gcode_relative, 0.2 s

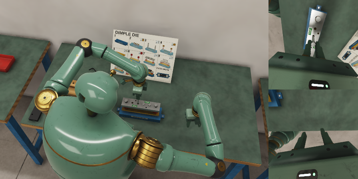R 405 -342 171, 0 0 -100, 51 -86 0, 49. L 425 -4 179, 0 0 -100, 95 31 0, 15. Base. Camera -340 -391 1352, 54 29 -79, 48 -88 0

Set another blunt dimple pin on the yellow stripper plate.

T2 G91 G1 X-0.1 Y0.3 Z-1.8 A0.0 B0.0 C0.0 S0.0
